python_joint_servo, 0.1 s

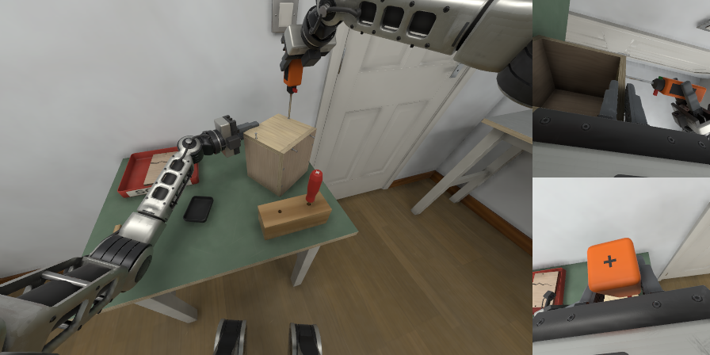R joints 108 15 -99 59 -95 49 28, 697 -39 341, 71 29 -64, 38 -92 1, 42. L joints 34 13 -16 75 -87 42 23, 633 67 178, 62 -79 0, 0 0 100, 12. Torso joints 361. Base. Head 3 46. Camera 118 4 476, 70 3 -71, 5 -100 0
right.servo_j([1.876, 0.269, -1.720, 1.035, -1.663, 0.860, 0.489])
right.gripper.move(0.042)
left.servo_j([0.588, 0.227, -0.285, 1.311, -1.522, 0.728, 0.402])
left.gripper.move(0.012)
torso.move(0.361)
base.move(0.000, 0.000, 0.000)
head.move(0.049, 0.798)

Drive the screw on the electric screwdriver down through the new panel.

right.servo_j([1.864, 0.254, -1.727, 1.011, -1.656, 0.879, 0.503])
right.gripper.move(0.032)
left.servo_j([0.591, 0.228, -0.288, 1.314, -1.523, 0.732, 0.409])
left.gripper.move(0.000)
torso.move(0.360)
